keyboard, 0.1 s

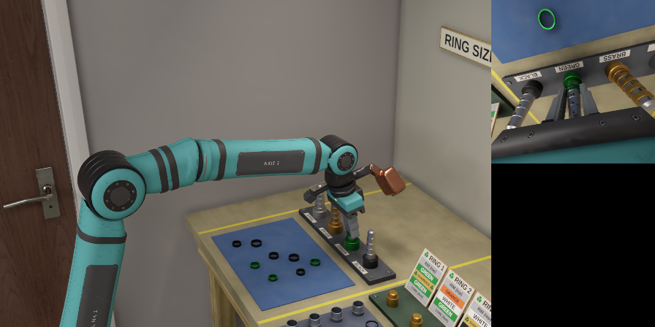R 227 935 1564, 20 98 8, -36 0 93, 26. Camera 999, -2 43 90, 100 4 0

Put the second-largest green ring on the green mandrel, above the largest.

> x10
